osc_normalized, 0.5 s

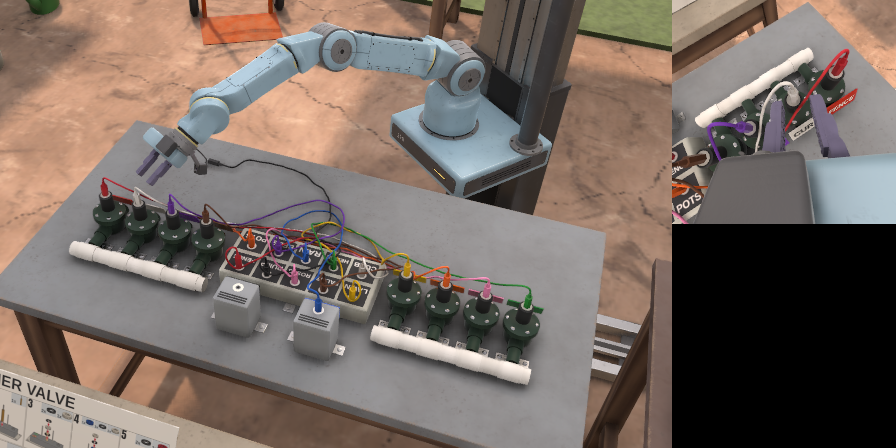R 917 27 165, 83 15 -54, 25 -96 10, 27. Base. Camera 1264 1303 1268, -39 -60 -69, -86 52 3

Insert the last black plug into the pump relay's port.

[-0.271, -0.096, 0.084, -0.418, 0.175, 0.341, 0.26, 0.000, 0.000, 0.000]
